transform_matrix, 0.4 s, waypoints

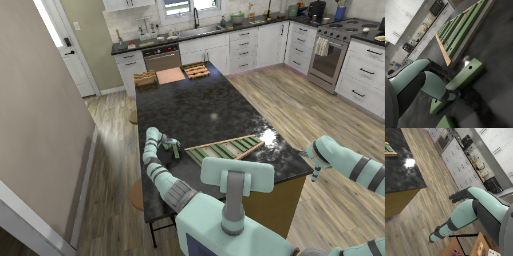R 378 -156 342, 0 0 -100, 98 -20 0, 81, tips 13 -10 103, 18 89 104, 3 90 105. L 415 646 16, 9 -8 -99, -76 63 -12, 23, tips 13 -19 105, 17 -55 106, 3 -54 106. Base. Camera -252 -161 976, 58 54 -61, 61 -78 -12
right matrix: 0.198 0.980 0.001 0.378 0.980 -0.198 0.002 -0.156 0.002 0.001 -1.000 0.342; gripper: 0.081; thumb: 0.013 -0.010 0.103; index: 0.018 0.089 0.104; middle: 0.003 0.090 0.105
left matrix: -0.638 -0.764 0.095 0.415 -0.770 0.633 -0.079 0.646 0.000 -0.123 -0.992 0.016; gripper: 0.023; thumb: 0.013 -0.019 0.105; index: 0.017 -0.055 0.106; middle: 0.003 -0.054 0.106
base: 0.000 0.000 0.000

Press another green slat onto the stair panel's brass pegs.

right matrix: 0.198 0.980 0.001 0.378 0.980 -0.198 0.003 -0.155 0.003 0.000 -1.000 0.342
left matrix: -0.628 -0.773 0.094 0.418 -0.778 0.623 -0.079 0.642 0.002 -0.122 -0.992 0.040; gripper: 0.007; thumb: 0.014 -0.032 0.102; index: 0.017 -0.048 0.104; middle: 0.004 -0.051 0.104
